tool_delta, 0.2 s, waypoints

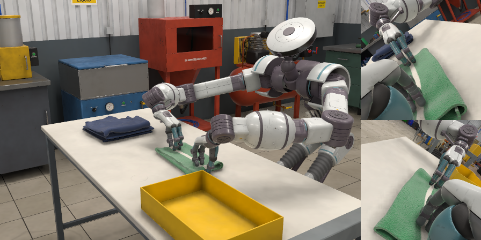R -36 631 1712, 9 98 -15, 49 -18 -85, 39, tips 22 28 154, 30 87 154, 6 87 155. L 87 631 1480, -8 98 16, 49 18 -86, 41, tips 21 -25 153, 29 -87 154, 5 -86 155. Base. Camera 658, 0 29 96, 100 1 0

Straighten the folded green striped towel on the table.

R500504504497501500490t500506500i500496501m500494500 L499497504503500500482t500495500i500504500m500505500 B500500500
